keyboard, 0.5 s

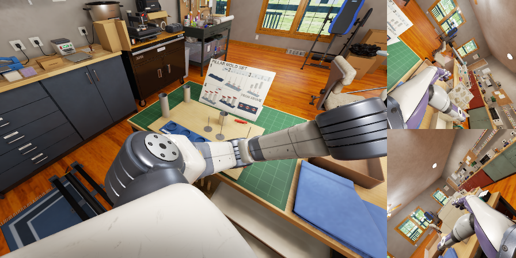R 551 310 -270, 21 -3 98, 96 -18 -21, 96, tips 15 -12 123, 21 106 124, 4 106 125, -13 107 122, -28 104 102. L 436 148 200, 97 0 -26, -25 -18 -95, 96, tips 15 12 123, 21 -106 124, 4 -106 125, -13 -107 122, -28 -104 102. Base. Head 65 44. Camera 626, 0 69 72, 100 0 0

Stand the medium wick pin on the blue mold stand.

L> x24 index -6 0 0 middle 2 63 -44 ring 2 68 -41 little 7 63 -13
